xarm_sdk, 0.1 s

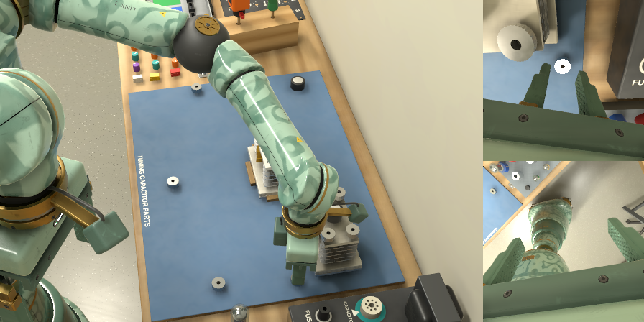R 385 -221 1308, -1 0 -100, 0 -100 0, 110. L 563 127 917, 0 0 -100, 21 -98 0, 34. Base. Camera 663 -512 1864, -20 65 -73, 95 30 0
right.set_servo_cartesian([385.1, -220.8, 1307.8, -180.0, 0.3, 0.0])
right.set_gripper_position(850)
left.set_servo_cartesian([562.7, 127.3, 916.6, -180.0, 0.1, 12.2])
left.set_gripper_position(265)
base.move(0.0, 0.0, 0.0)

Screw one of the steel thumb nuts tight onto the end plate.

right.set_servo_cartesian([385.1, -220.6, 1307.9, -180.0, 0.3, 0.0])
left.set_servo_cartesian([561.9, 127.9, 913.0, -180.0, 0.1, 12.1])
base.move(0.0, 0.1, 0.0)
